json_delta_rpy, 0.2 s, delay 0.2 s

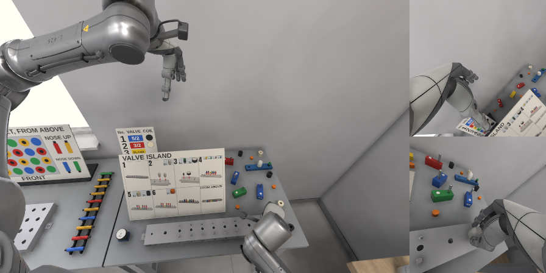R 432 -172 62, 0 0 -100, 89 -45 0, 20, tips 15 31 134, 26 68 135, 6 66 135, -11 46 60. L 570 185 539, 0 0 -100, -100 0 0, 104, tips 9 10 133, 25 -112 135, 6 -113 135, -11 -113 131. Base. Head 11 43. Camera 136 16 768, 72 13 -69, 18 -98 0

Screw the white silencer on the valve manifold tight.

{"right": {"position": {"x": 0.4, "y": 0.0, "z": 0.1}, "rotation": {"roll": -0.2, "pitch": 0.1, "yaw": 20.1}, "grip": 0.29, "thumb": {"thumb_x": -1.0, "thumb_y": -4.1, "thumb_z": -0.4}, "index": {"index_x": 0.0, "index_y": 5.6, "index_z": -0.5}, "middle": {"middle_x": 0.0, "middle_y": 8.2, "middle_z": -0.2}, "ring": {"ring_x": 0.0, "ring_y": -2.0, "ring_z": 4.1}}, "left": {"position": {"x": 0.1, "y": 0.4, "z": -0.1}}}
